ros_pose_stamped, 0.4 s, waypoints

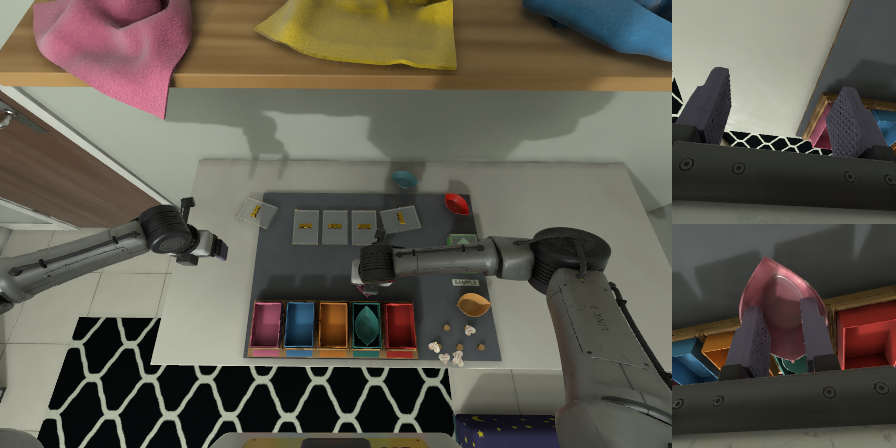R 336 -86 106, 0 0 -100, -7 -100 0, 28. L 392 335 167, 0 0 -100, -1 -100 0, 81. Base. Head 0 69. Camera 216 0 822, 36 0 -93, 0 -100 0
right_pose: {position: {x: 0.3359, y: -0.0863, z: 0.1062}, orientation: {x: -0.999, y: 0.037, z: 0.001, w: 0.001}}
right_gripper: {position: 0.0282}
left_pose: {position: {x: 0.3922, y: 0.3348, z: 0.1672}, orientation: {x: -1.000, y: 0.004, z: 0.001, w: 0.002}}
left_gripper: {position: 0.0806}
base: {forward: 0.0000, left: 0.0000, turn_left: 0.000}
head: {pan: 0.001, tilt: 1.199}

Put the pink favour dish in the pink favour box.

right_pose: {position: {x: 0.2945, y: 0.0109, z: 0.1155}, orientation: {x: -1.000, y: 0.027, z: 0.000, w: 0.001}}
right_gripper: {position: 0.0307}
left_pose: {position: {x: 0.3923, y: 0.3352, z: 0.1673}, orientation: {x: -1.000, y: 0.004, z: 0.000, w: 0.001}}
base: {forward: -0.0001, left: -0.0002, turn_left: 0.000}
head: {pan: 0.003, tilt: 1.199}
